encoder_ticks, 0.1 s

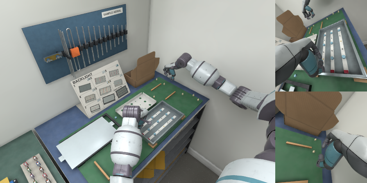R joints 41 46 -15 82 33 -71 25, 771 -560 950, -1 0 -100, 94 -34 0, 16, tips 24 33 133, 26 83 135, 9 54 93. L joints 48 23 -49 102 52 -72 -13, 614 -69 905, 0 0 -100, -41 91 0, 2, tips 24 -41 134, 27 -71 136, 9 -56 79. Torso joints 550. Base. Camera 162 448 1783, 52 -54 -65, -71 -70 1
2519,2570,1880,2983,2429,1245,2332,16,24,33,133,26,83,135,9,54,93,2594,2309,1491,3206,2641,1231,1901,2,24,-41,134,27,-71,136,9,-56,79,550,0,0,2048

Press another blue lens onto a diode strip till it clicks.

2518,2570,1880,2984,2429,1244,2332,16,24,32,133,26,83,135,8,54,93,2597,2279,1480,3172,2621,1248,1902,0,25,-50,130,29,-63,132,9,-55,80,550,0,0,2048
